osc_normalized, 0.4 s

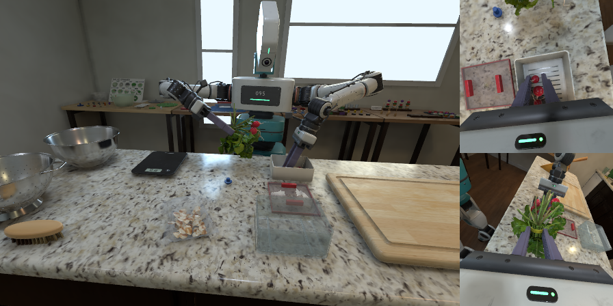R 496 -63 156, -7 82 -57, 95 23 22, 32. L 508 163 24, 14 -34 -93, -98 -16 -9, 28. Base. Camera 1276 136 391, -90 -23 -38, -26 97 2

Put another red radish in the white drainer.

[0.001, 0.007, 0.034, 0.183, 0.050, 0.065, 0.59, -0.001, 0.000, 0.221, 0.000, 0.000, 0.000, 0.56, 0.000, 0.000, 0.000]
